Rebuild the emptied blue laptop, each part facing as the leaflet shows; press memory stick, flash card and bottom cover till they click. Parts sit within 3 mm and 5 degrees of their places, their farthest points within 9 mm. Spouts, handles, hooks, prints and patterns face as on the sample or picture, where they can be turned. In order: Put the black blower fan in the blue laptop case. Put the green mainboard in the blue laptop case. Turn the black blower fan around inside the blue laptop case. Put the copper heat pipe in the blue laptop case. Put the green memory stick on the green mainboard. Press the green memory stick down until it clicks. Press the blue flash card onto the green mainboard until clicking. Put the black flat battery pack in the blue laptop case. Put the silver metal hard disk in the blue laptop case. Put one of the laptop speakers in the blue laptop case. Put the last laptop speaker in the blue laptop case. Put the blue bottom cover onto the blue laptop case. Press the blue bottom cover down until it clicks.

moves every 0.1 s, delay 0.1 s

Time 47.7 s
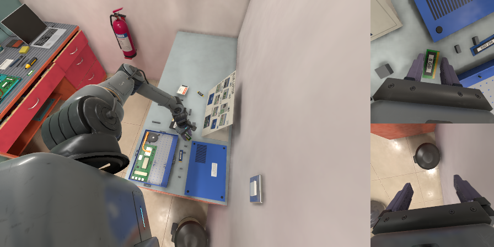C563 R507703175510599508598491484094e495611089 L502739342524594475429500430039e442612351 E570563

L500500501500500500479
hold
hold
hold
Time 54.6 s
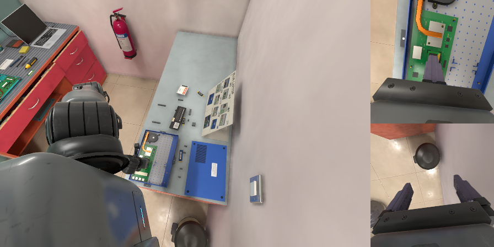C563 R507704175510599508598491484094e495611089 L437732302507594533598500481000e407616334 E570563

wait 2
L500503500
L500506500
L500507500
L500506500
L500506500
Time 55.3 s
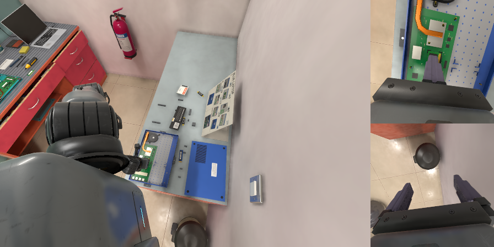C563 R507704175510599508598491484094e495611089 L437734302507594533598499482000e408617334 E570563

L500508500
hold
hold
L501498500
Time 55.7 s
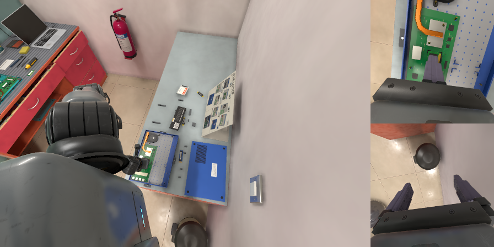C562 R507704175510599508598491484094e495611088 L437734302507594533598499482000e408617333 E570563

L505488501500500500532
L518478504501499500500
L532475507502499500500
L545484508502498500500
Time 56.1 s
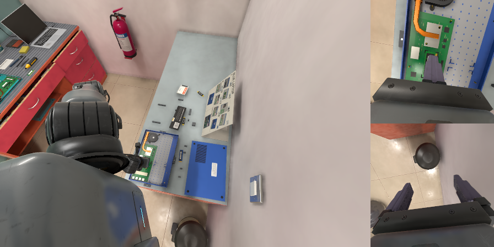C563 R507704175510599508598491484094e495610088 L442728303506594534598500482009e409615337 E570563

L552495508503497500500
L555499509503497499500
L554500509502497499500
L553500510502497500500
